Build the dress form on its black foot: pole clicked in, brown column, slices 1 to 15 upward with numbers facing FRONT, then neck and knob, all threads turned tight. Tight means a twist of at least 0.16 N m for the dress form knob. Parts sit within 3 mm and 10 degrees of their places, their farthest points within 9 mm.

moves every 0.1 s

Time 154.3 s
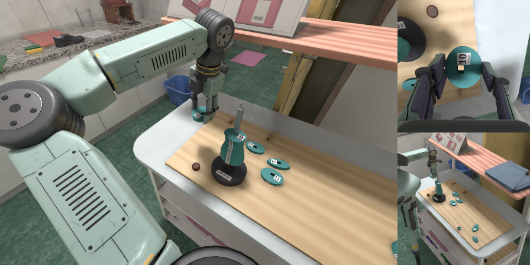C543 R504586370491599512427485566055e443542304 E513544

R508490495500482498500
R509489495501481498500
R509489495501481498500
R510488495501481498500e507494503
R511488495500481498500e506503509
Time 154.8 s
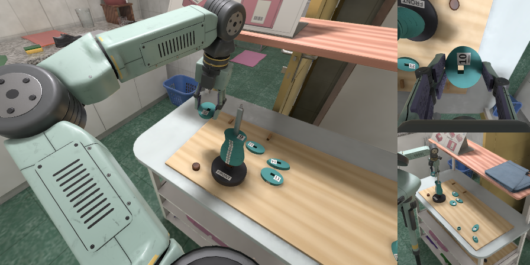C543 R509580367491599510408487536055e447537304 E513544

R511488496501481498500e507501508
R511488496501481499500
R513488495501482499500
R514487495501481498500e510494505
R513487495500481498500e509502510
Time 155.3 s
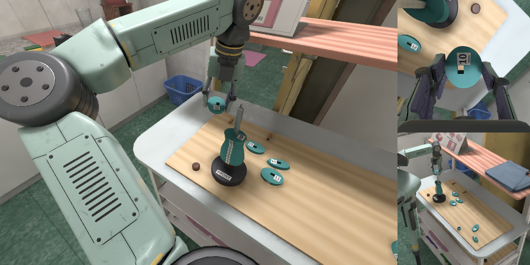C543 R515574365490599509401490505055e451534307 E513544

R513487495500481498500e510497507
R514486495501481498500
R515485494501482498500
R516486494500482498500e511497507
R516486494500481498500e512500510
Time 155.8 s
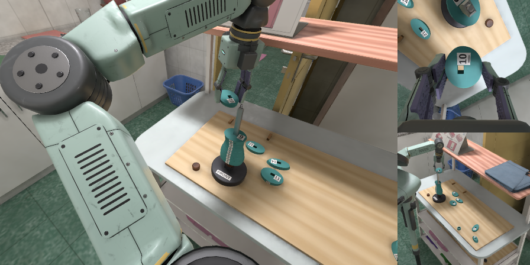C543 R524566362491599506406494466055e457531310 E513544

R515486494500481498500e511494504
R515485493500481498500e511495504
R515485491500481497500e510500507
R515486490500481497500e508496503
R513487487499482497500
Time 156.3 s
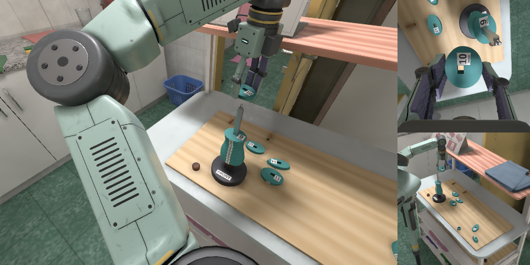C543 R532558357494600504424498435055e463529312 E513544

R512487484499483496500e504495498
R508491484498485496500e499505502
R504495485498489497500e496505501
R502498489498493498500
R501499493499497499500
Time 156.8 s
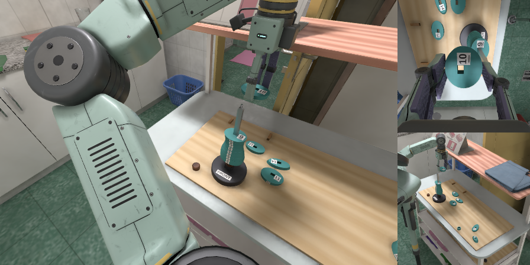C543 R536554350499600500442500419055e463528311 E513544

R500500498499499499500
hold
hold
hold
R494500495501500500500
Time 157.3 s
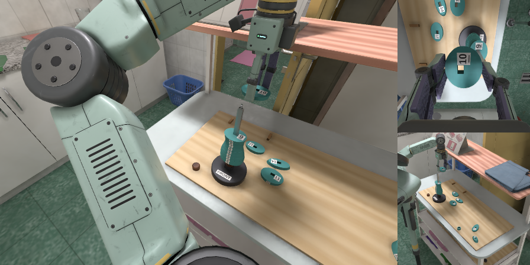C543 R536554349500600499442500418055e462528311 E513544

R488500490
R481501486
R479502484
R485506489
R493508495500500500500
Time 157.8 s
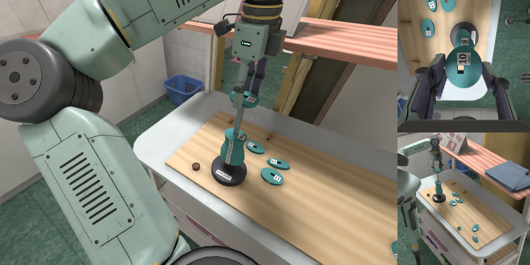C543 R528554343501600501442501418055e453530305 E513544

R498510499
R499510500
R500510500
R500510500
R500513500
